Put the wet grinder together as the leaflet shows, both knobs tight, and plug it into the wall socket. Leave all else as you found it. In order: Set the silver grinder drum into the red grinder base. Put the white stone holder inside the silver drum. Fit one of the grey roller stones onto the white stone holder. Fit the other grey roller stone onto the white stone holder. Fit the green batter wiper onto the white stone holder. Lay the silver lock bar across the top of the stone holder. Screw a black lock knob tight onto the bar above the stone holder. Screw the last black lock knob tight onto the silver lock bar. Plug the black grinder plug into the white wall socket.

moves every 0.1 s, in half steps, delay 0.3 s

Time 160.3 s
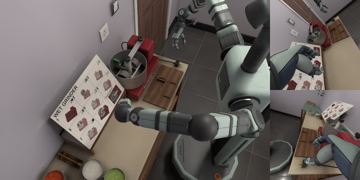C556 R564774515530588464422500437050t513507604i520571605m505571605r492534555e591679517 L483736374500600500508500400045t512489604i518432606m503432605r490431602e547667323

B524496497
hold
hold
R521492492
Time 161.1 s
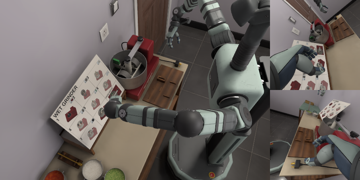C556 R556774518529588463422500438050t513507604i520571605m505571605r492534555e582679520 L474735378499600500507500400045t512489604i518432606m503432605r490431602e538666326

hold
hold
hold
hold
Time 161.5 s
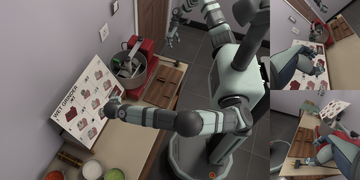C556 R554775519530588463422501438050t513507604i520571605m505571605r492534555e582679520 L472737378500600500507500400045t512489604i518432606m503432605r490431602e537667326

hold
Re512500504
hold
R503504497499498498500e515504507
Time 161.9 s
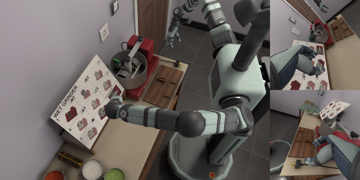C556 R556774518529588463422500438050t513507604i520571605m505571605r492534555e582679520 L473736378500600500507500400045t512489604i518432606m503432605r490431602e537667326

R507518495496492495500
R506534493492484490500
R506554493487476483500
R505566492484472480500
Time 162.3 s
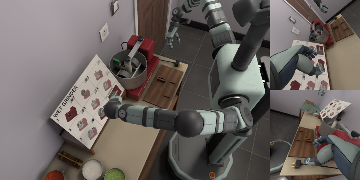C556 R555775518531588463422501437050t513507604i520571605m505571605r492534555e584679521 L473736378500600500507500400045t512489604i518432605m503432605r490431602e537667326

R507572491484470480500
R507572489484470480500
R508568488485470482500
R508562488485474484500
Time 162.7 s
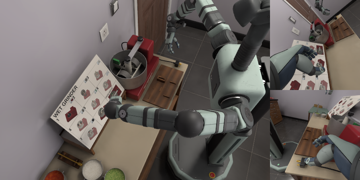C556 R557787517547579462435503424050t513507604i520571605m505571605r492534555e580692524 L473736378500600500507500400045t512489604i518432606m503432605r490431602e537667326

R508552488486480486500
R507538491490484491500e477556483
R504520494496490495500e482528487
R500504494
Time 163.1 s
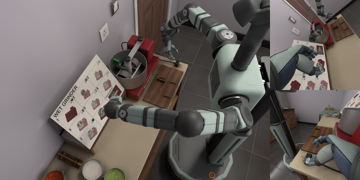C556 R558800516565568465451501413050t513507604i520571605m505571605r492534555e573713523 L473736378500600500507500400045t512489604i518432606m503432605r490431602e537667326

hold
hold
R509512495
R514526492500498500500
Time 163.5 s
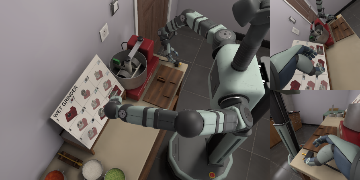C556 R559804515569564467457500410050t513507604i520571605m505571605r492534555e570721521 L473736378500600500507500400045t512489604i518432606m503432605r490431602e537667326

R518536491
R514536491500498500500
R511534494
R505528496
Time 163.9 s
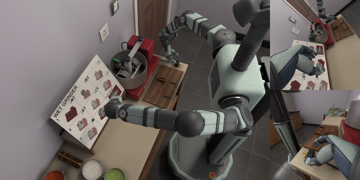C556 R561808515569564467457500410050t513507604i520571605m505571605r492534555e570723520 L473736378500600500507500400045t512489604i518432606m503432605r490431602e537667326

R503516497
hold
hold
hold
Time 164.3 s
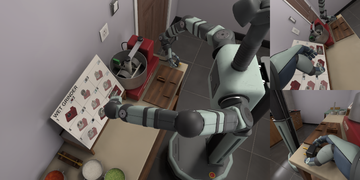C556 R562815514570564468458500409050t513507604i520571605m505571605r492534555e571730518 L473736378500600500507500400045t512489604i518432606m503432605r490431602e537667326

Rt500505500i500496500m500497500
Rt500506500i500494500m500495500
hold
Rt500505500i500495500m500495500
Ri500495500m500495500
Rt500504500m500495500
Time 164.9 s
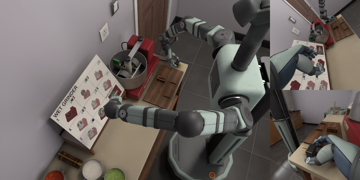C556 R562815514569564468458500409045t513511604i520568605m505569605r492534555e571731518 L473736378500600500507500400045t512489604i518432606m503432605r490431602e537667326

Rt500503500i500496500m500496500
Rt500499500i500501500m500496500
Rt500502500i500499500m500499500
Rt500510499i499496500m500497499r500500499
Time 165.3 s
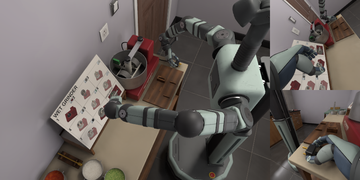C556 R562815514569564468458500409035t513515604i520562605m505563605r492534555e571731518 L473736378500600500507500400045t512489604i518432606m503432605r490431602e537667326

Rt501518497i499492499m500494498r500500497
Rt501519496m500492498
Rt501519495i499490498m499490497
Rr500500498
R501488497r500500498
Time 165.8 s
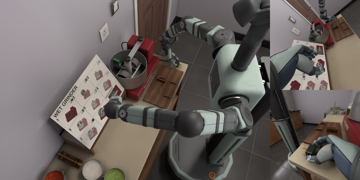C556 R562815514569564468458500409032t513516604i520561605m505561605r492534555e571731518 L473736378500600500507500400045t512489604i518432606m503432605r490431602e537667326

R504468499m500490497r500500498
R502444499
R500422500501502502500r500500498
R493410503503510503500
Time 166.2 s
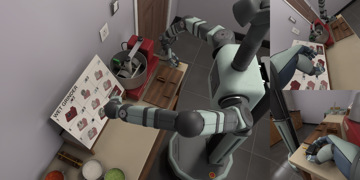C556 R562814514569564468458500409031t513517604i520561605m505561605r492534551e571730518 L473736378500600500507500400045t512489604i518432606m503432605r490431602e537667326

R483408506505520507500
R469414514509534512500r500501498
R455424521512546515500
R446430527513554518500
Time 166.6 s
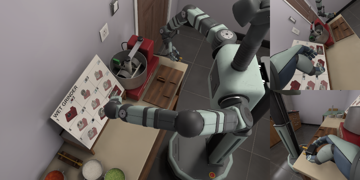C556 R561798515567566465454501411031t513517604i520561605m505561605r492534549e571715522 L473736378500600500507500400045t512489604i518432606m503432605r490431602e537667326

R444434528514556520500
R443434526514558520500r500501500
R443434524514558520500
R443434524514558520500e535444491
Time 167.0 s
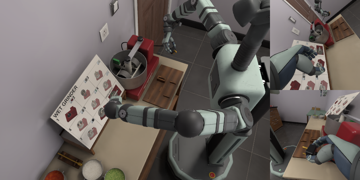C556 R550784519544576452427500432031t513517604i520561605m505561605r492535547e583699526 L473736378500600500507500400045t512489604i518432606m503432605r490431602e537667326

R443434524516558520500e508436482
R443436524516560520500e493432475
R442436522515560522500e482432468
R444436521515558522500e469434463
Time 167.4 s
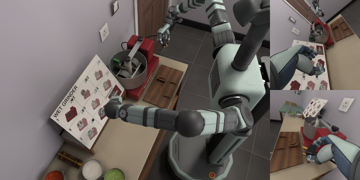C556 R537771524512585448406493467031t513517604i520561605m505561605r492536547e595688526 L473736378500600500507500400045t512489604i518432606m503432605r490431602e537667326

R446436520514558520500e457434454
R443440513512558519500e446440448
R441446501506558517500e435446441
R440454482497558514500e437452436
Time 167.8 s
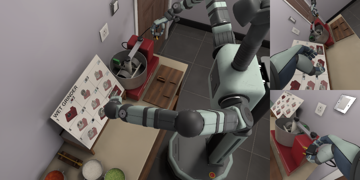C556 R525760529483589457402482503031t513517604i520561605m505561605r492536547e591673520 L473736378500600500507500400045t512489604i518432606m503432605r490431602e537667326

R440462465485558512500e451456437
R441466452478558510500
R442466447476558509500
R441468445474556510500
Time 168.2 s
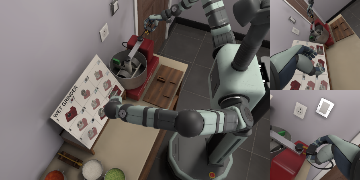C556 R512749530458586473414471541031t513517604i520561605m505561605r492536547e580661507 L473736378500600500507500400045t512489604i518432606m503432605r490431602e537667326

R443472445474554510500
R443472447476552509500
R443470447476552509500
R442470449476554509500
